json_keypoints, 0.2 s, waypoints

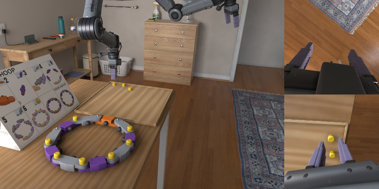R 26 -124 67, 0 0 -100, -37 93 0, 34. L 639 354 386, 21 28 -94, 57 -81 -11, 94. Base. Camera 762 -1337 561, -37 84 -40, 91 41 2
{"right": {"points": [25.8, -123.8, 186.7, 35.8, -149.0, 66.7, 15.9, -98.4, 66.7]}, "left": {"points": [614.0, 321.0, 498.7, 671.8, 307.7, 379.8, 607.0, 400.6, 392.6]}, "base": [0.0, 0.0, 0.000]}

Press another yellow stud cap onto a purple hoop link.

{"right": {"points": [27.0, -125.4, 154.0, 37.4, -150.2, 33.9, 17.2, -99.7, 34.1]}, "left": {"points": [614.7, 321.8, 499.3, 671.7, 307.3, 380.3, 607.8, 400.8, 392.8]}, "base": [-0.2, 0.1, 0.000]}
